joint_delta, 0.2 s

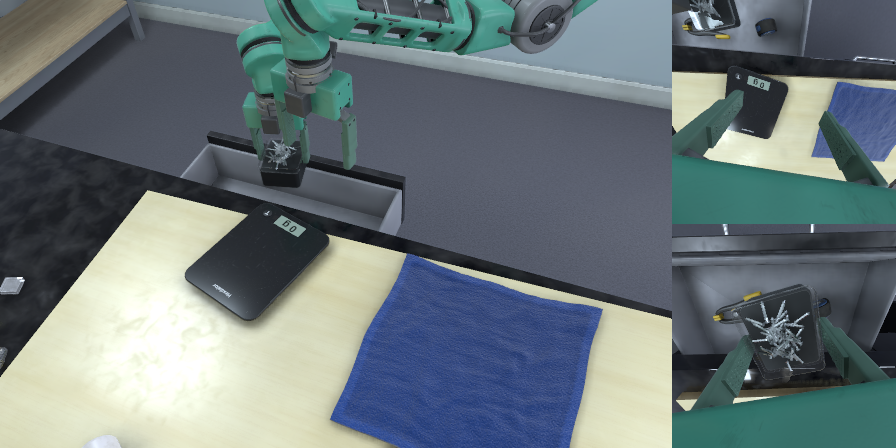R joints 4 -46 69 65 145 108 117, 355 -264 216, -1 0 -100, -40 92 0, 84. L joints -34 18 35 59 120 148 154, 469 -78 401, 0 0 -100, 0 100 0, 104. Torso joints 455. Base. Camera 1013 358 993, -53 -41 -74, -55 84 -7

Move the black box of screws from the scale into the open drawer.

R501538448471529438527492 L500501499500501499501500 B500500500
